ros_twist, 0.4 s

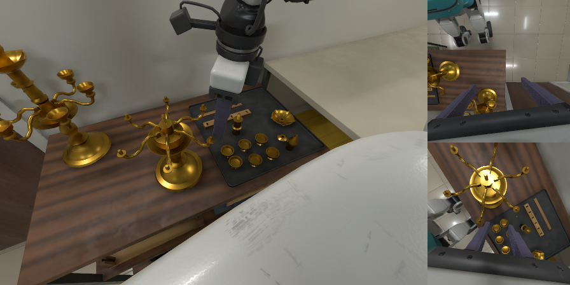R 365 -207 194, 11 4 -99, 68 -73 5, 53. L 450 260 324, 0 0 -100, 0 100 0, 128. Base. Head -32 52. Camera 134 -40 475, 53 -33 -78, -53 -85 0

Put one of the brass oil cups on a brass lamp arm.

right_twist: {linear: {x: -0.049, y: -0.062, z: -0.148}, angular: {x: 0.14, y: -0.05, z: -0.76}}
right_gripper: {position: 0.053}
left_twist: {linear: {x: 0.000, y: 0.000, z: 0.000}, angular: {x: 0.00, y: 0.00, z: 0.00}}
left_gripper: {position: 0.128}
cmd_vel: {linear: {x: 0.000, y: 0.000}, angular: {z: 0.000}}
head: {pan: 0.00, tilt: 0.00}
